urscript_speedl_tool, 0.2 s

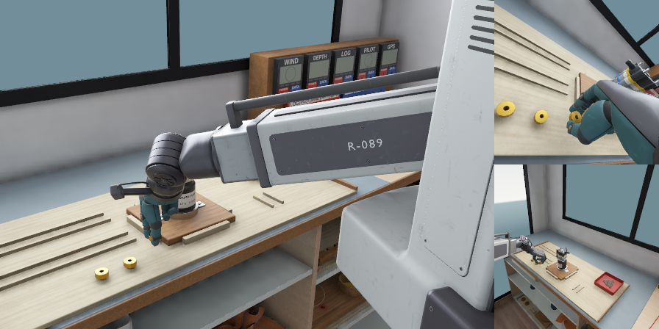R -165 512 869, 1 100 1, -34 0 94, 16, tips 15 33 121, 24 62 122, 6 65 122, -8 29 71, -16 30 61. Base. Camera 572, 1 38 92, 100 -3 0

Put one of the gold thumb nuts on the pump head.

speedl(in_tool([-0.011, 0.025, -0.193, 0.00, -0.01, -0.79]), a=5)
rq_move(251)
set_thumb([0.000, 0.000, 0.000])
set_index([0.000, 0.000, 0.000])
set_middle([0.000, 0.000, 0.000])
set_ring([0.000, -0.003, -0.010])
set_little([0.000, 0.001, -0.007])
set_base([0.000, 0.000, 0.00])
